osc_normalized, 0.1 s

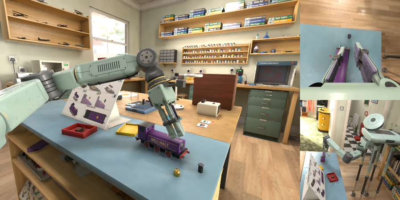R 668 -139 111, -3 -52 -85, -99 -6 8, 27. Base. Camera 258 -315 294, 80 56 -20, 57 -82 2

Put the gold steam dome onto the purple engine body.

[-0.041, -0.023, -0.022, 0.109, 0.007, 0.069, 0.56, 0.000, 0.000, 0.000]
